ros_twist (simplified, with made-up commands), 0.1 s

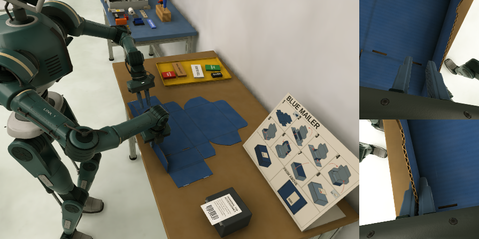R 483 -92 886, -13 23 -97, 86 51 0, 3. L 424 84 956, 21 -29 -93, -82 -58 -1, 23. Base. Camera 601 -931 1763, -1 75 -66, 100 6 4

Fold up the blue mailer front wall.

right_twist: {linear: {x: 0.000, y: 0.000, z: 0.000}, angular: {x: 0.00, y: 0.00, z: 0.00}}
right_gripper: {position: 0.000}
left_twist: {linear: {x: -0.229, y: 0.061, z: -0.006}, angular: {x: 0.16, y: 0.19, z: -0.13}}
left_gripper: {position: 0.001}
cmd_vel: {linear: {x: 0.000, y: 0.000}, angular: {z: 0.00}}
